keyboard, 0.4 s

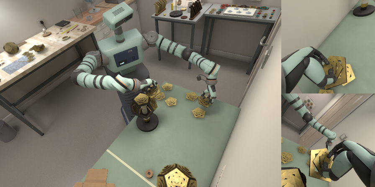R -33 612 583, 32 94 10, 87 -33 36, 8, tips 15 24 91, 15 52 92, 5 37 57. L 278 802 625, -41 91 4, -46 -24 85, 7, tips 15 -25 90, 15 -52 92, 5 -37 56. Base. Camera 927, -12 73 68, 99 16 0

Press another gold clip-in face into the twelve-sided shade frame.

R> a67 r5 s21 i5 q8 l20 x8 thumb -2 0 0 index 0 -1 -1 middle 0 0 -1 L> a57 f1 w6 i5 q9 j22 x7
